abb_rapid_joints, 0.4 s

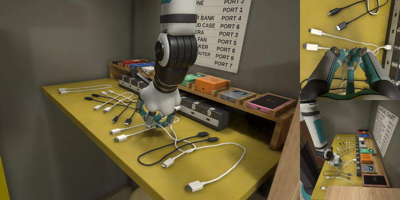R joints 45 69 107 -115 -32 113, 401 -171 40, 22 47 -86, 76 -64 -16, 15, tips 0 -15 147, 14 -5 147, 9 11 147, -9 16 148, -15 -7 148. Torso joints 964. Base. Camera 28 -582 300, 62 71 -34, 77 -64 5
MoveAbsJ [45.3,69.5,107.4,-114.9,-32.3,112.9], vmax, fine, tool0;
g_MoveTo 15.4;
Set_thumb [0.0,-14.5,146.7];
Set_index [13.7,-4.6,146.5];
Set_middle [8.6,11.3,146.7];
Set_ring [-8.6,16.3,147.8];
Set_little [-14.7,-6.9,147.7];
Set_torso [963.7];
Set_base [0.0,0.0,0.0];

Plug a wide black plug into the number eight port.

MoveAbsJ [45.0,70.1,104.7,-133.2,-34.2,114.9], vmax, fine, tool0;
g_MoveTo 0.6;
Set_thumb [0.0,-14.4,146.7];
Set_index [13.9,-4.4,147.0];
Set_middle [8.8,11.5,146.9];
Set_ring [-10.5,0.6,142.2];
Set_little [-9.8,4.1,142.9];
